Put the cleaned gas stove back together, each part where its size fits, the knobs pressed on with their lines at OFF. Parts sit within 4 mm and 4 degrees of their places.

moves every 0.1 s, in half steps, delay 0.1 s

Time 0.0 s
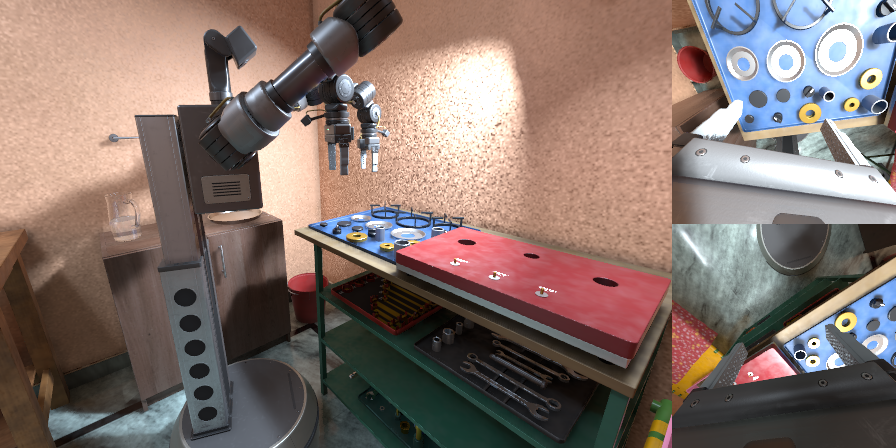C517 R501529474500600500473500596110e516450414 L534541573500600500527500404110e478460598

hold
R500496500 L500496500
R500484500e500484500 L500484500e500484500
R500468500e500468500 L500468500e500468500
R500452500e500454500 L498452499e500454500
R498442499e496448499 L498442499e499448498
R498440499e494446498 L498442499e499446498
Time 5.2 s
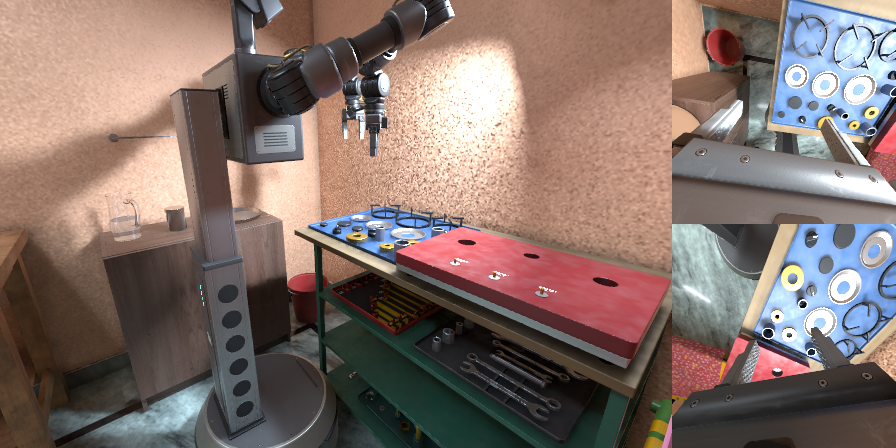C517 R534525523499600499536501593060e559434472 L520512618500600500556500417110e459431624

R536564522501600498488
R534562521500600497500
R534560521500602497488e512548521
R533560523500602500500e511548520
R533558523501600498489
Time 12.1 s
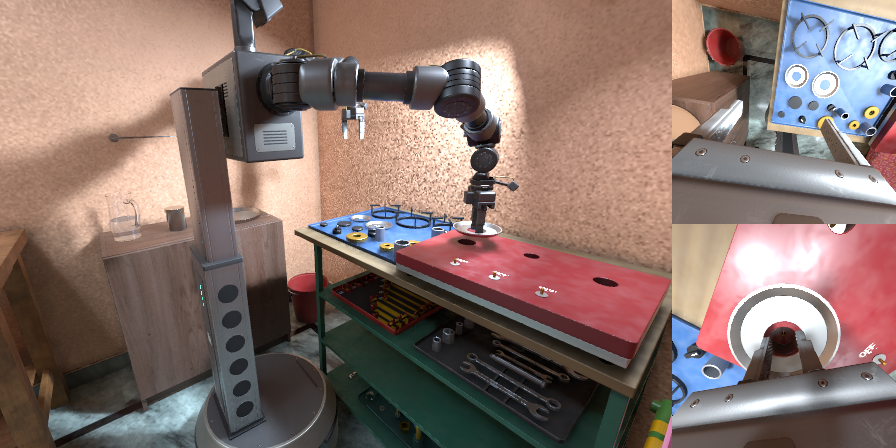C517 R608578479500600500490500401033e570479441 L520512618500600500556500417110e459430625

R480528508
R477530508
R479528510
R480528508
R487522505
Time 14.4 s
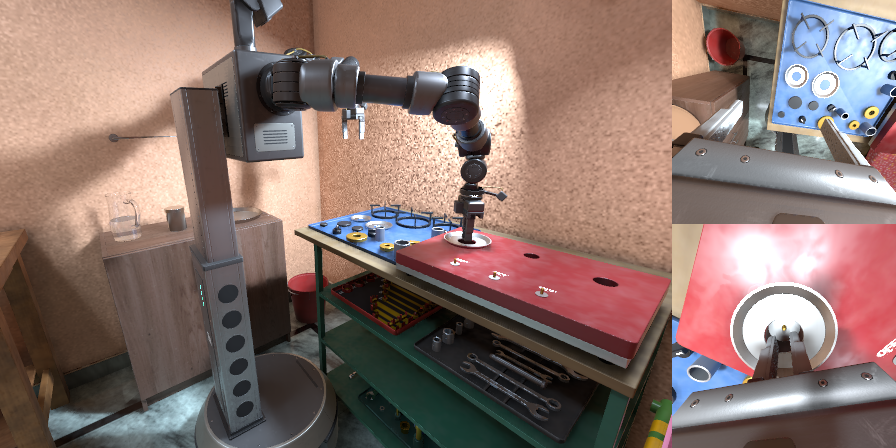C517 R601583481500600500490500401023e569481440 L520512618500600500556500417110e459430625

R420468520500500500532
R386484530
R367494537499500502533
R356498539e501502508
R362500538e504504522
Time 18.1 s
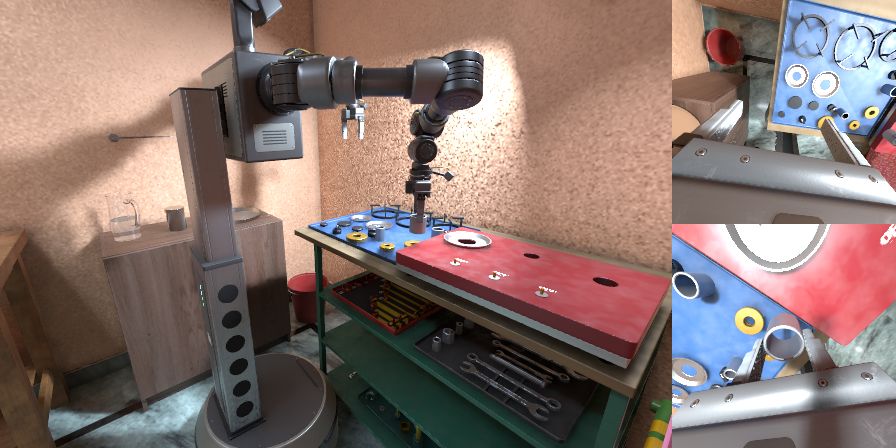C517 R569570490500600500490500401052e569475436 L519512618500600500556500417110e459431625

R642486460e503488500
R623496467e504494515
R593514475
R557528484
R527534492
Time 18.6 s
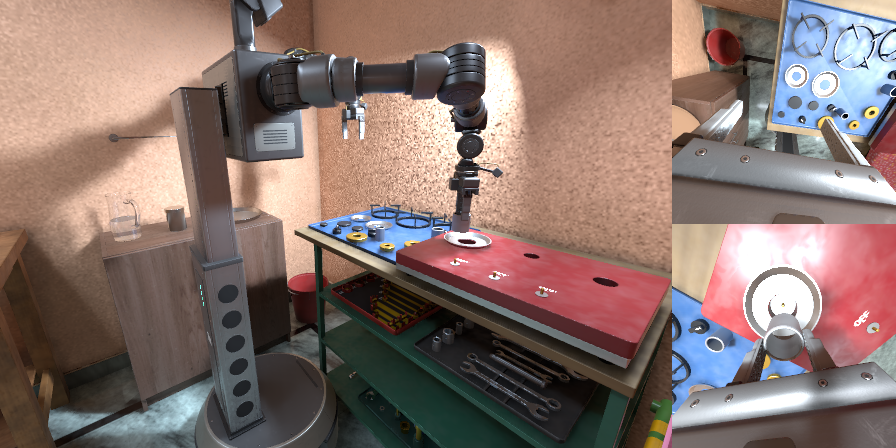C517 R601569482499600500490500401052e569474437 L520512618500600500556500417110e459430625

R507528497
R500516500
R500504500
hold
hold
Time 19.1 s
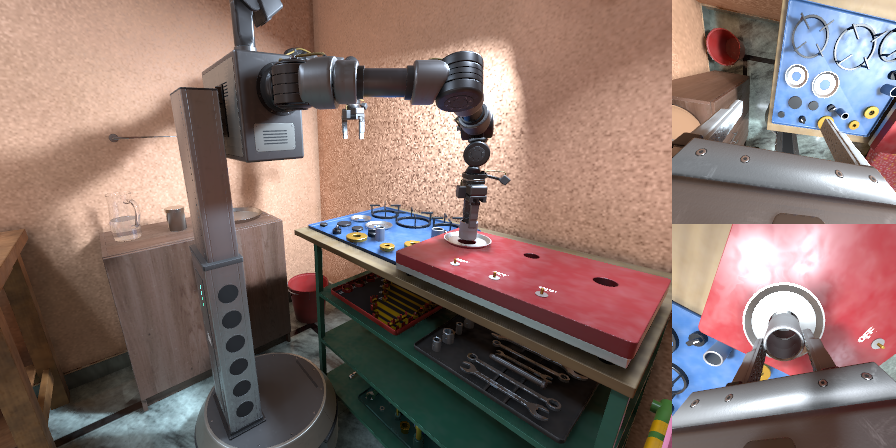C517 R603573481500600500490500401052e569476438 L520511618500600500556500417110e459430625

hold
hold
R498504499
R497508500
R497512500
R499512502
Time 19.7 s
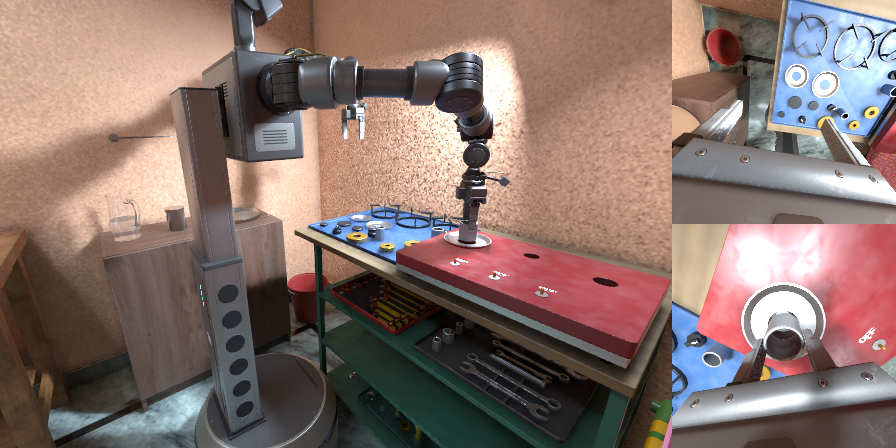C517 R603575481500600500490500401052e569477439 L520511618500600500556500417110e459430625

R500512500
R500508500
R500506500
R500504500
R500506500
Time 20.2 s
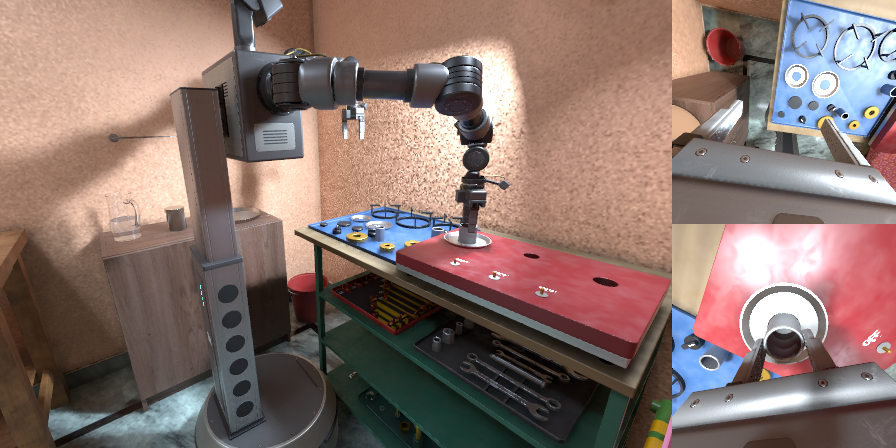C517 R603577481500600500490500401052e569478439 L520512618500600500556500417110e459430625

R499506502
R499506502
R500508500
R500510500
R498512499
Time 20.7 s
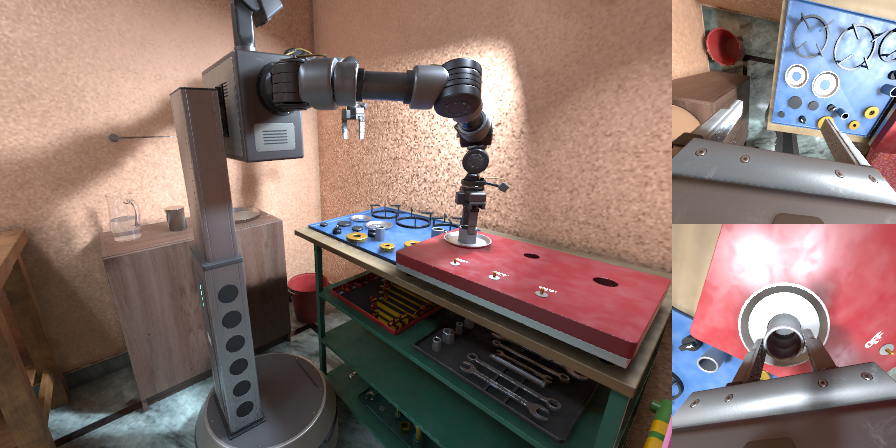C517 R603579481500600500490500401052e569479440 L520512618500600500556500417110e459430625

R500512500
R500512500
R500512500
R498512499
R498512499
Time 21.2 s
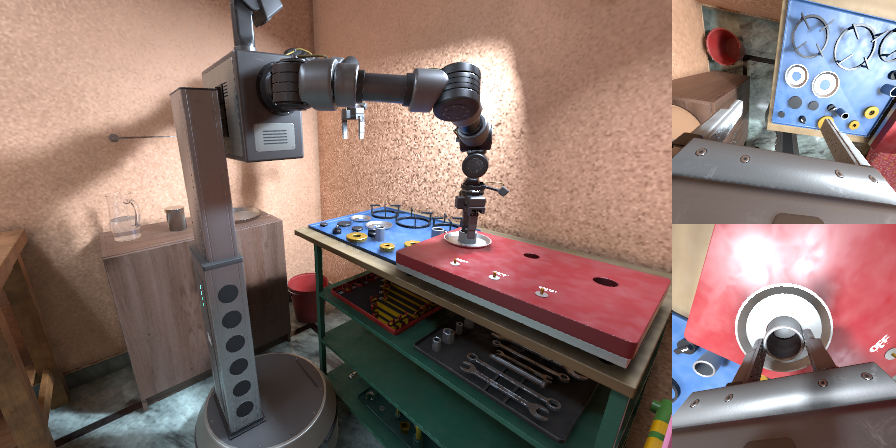C517 R603582481500600500490500401052e569481440 L520512618500600500556500417110e459430625

R500512500
R499512502
R499512502
R500512500
R500508500
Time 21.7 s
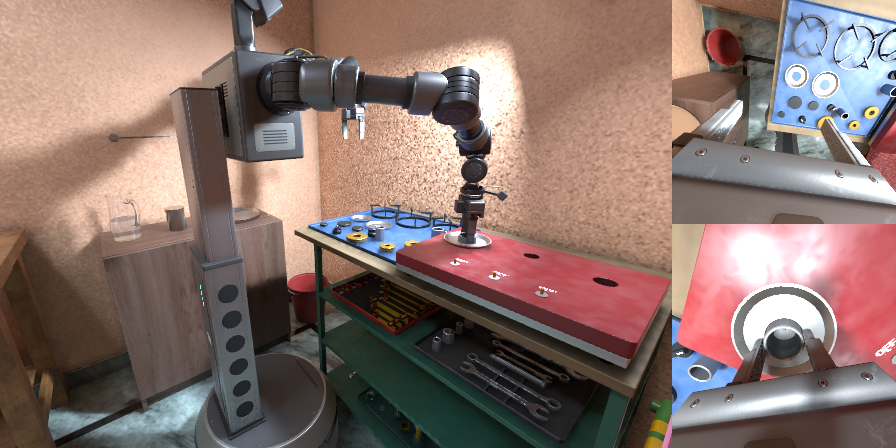C517 R603585481500600500490500401052e569483441 L520512618500600500556500417110e459430625

hold
hold
R500502500500500500514
hold
hold
hold
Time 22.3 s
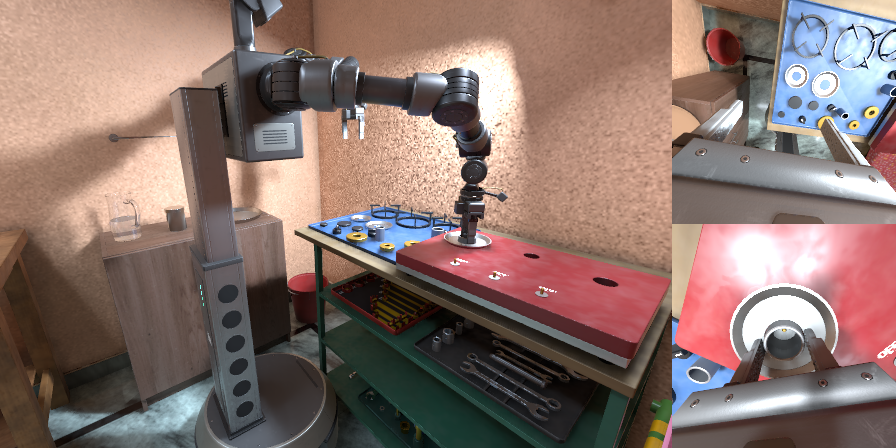C517 R603586481500600500490500401066e569484442 L520512618500600500556500417110e459430625

R498488499
R497466498
R485452487500504500496
R468452468500512500500
R442466443500526500475
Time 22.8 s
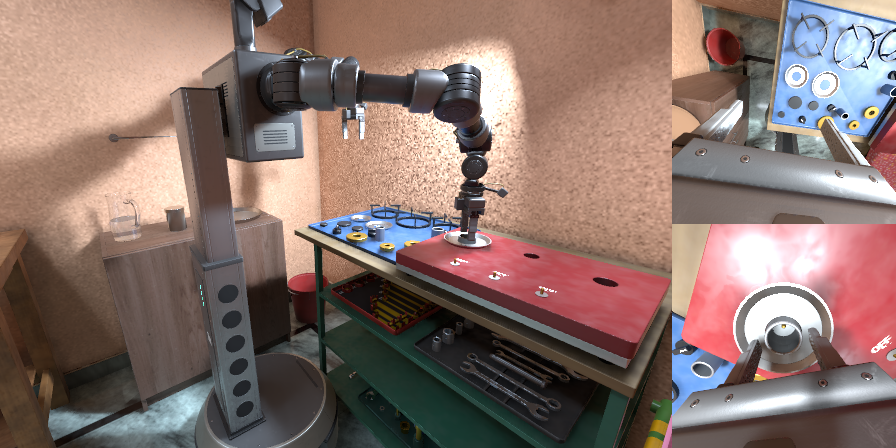C517 R602581481500600500489500401063e569481439 L520512618500600500556500417110e459430625

R416482422500542500500e470484389
R396496408500558500465
R385502405502570501500
R380506409502578501482
R375506413500580503500
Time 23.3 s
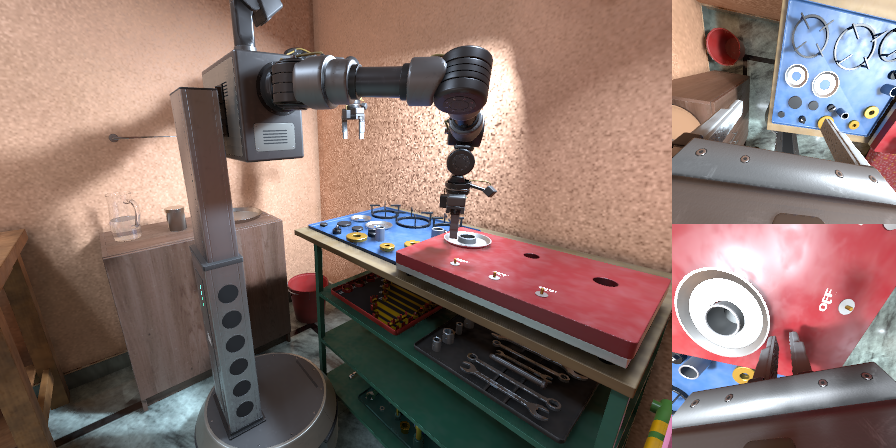C517 R580577461501600500449501414006e559479408 L520511618500600500556500417110e459430625

R378506423499570502500
R384508432499554502500
R403510447499536502500
R429508462499520502500
R459504479
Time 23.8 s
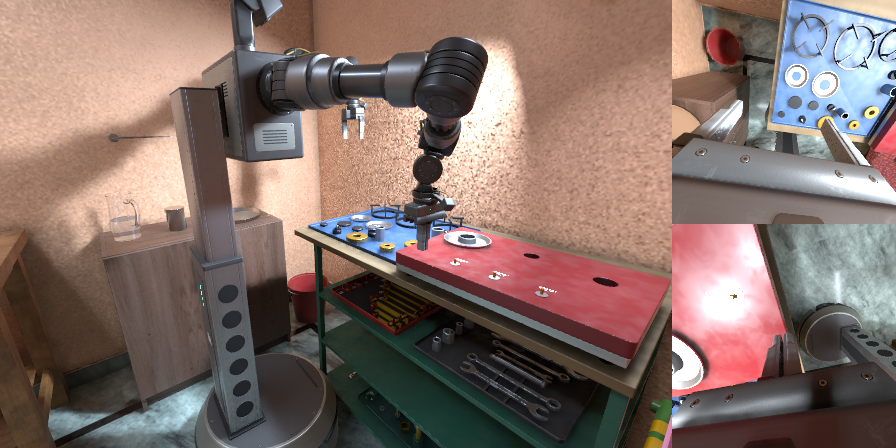C517 R554579444500600500416500446002e547480391 L520511618500600500556500417110e459430625

R481502492
hold
hold
hold
hold
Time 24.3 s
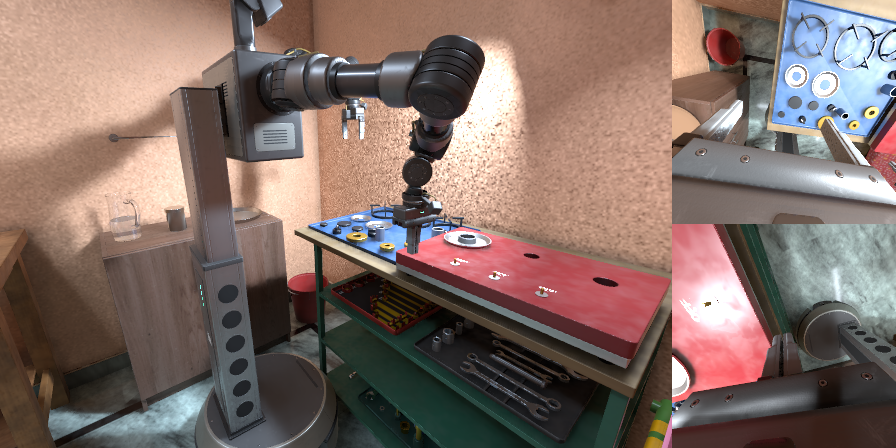C517 R550580443500600500415500447002e546480390 L520512618500600500556500417110e459430625

B500500505
B500500513
B500500523
R500498503 L498500503 B500500533
L496500505 B500500542
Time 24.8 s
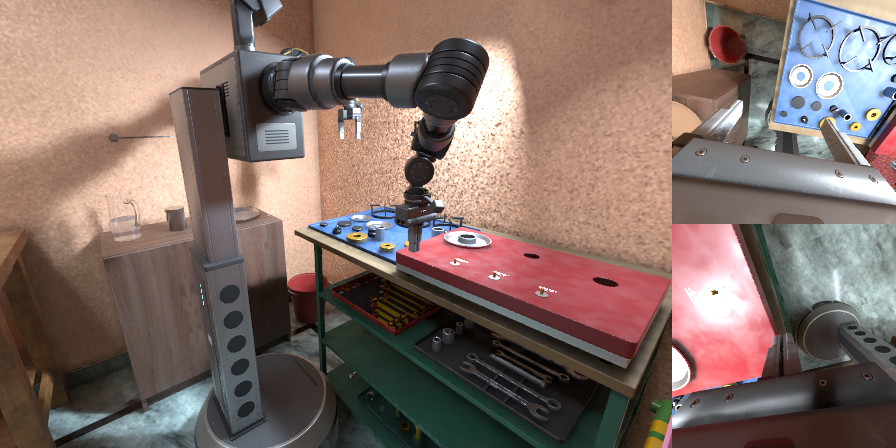C517 R553580450500600500418500443002e552480397 L513511623500600500561500420110e452430626

B500500551
R500500503 B500500558
B500500564
L497500500 B500500571
B500500577
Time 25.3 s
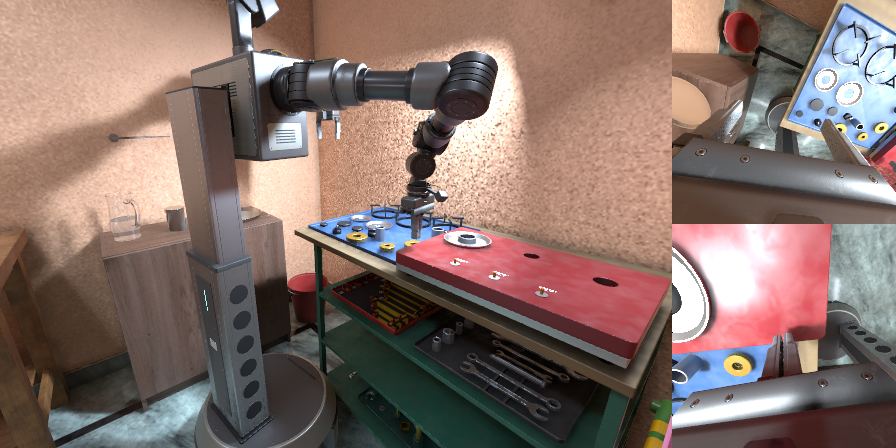C517 R560580475500600500430500429002e566480419 L488511637500600500574500433110e431430629

B501500580
R497498502 L497500502 B501500583
B500500586
B500500587
B500500586
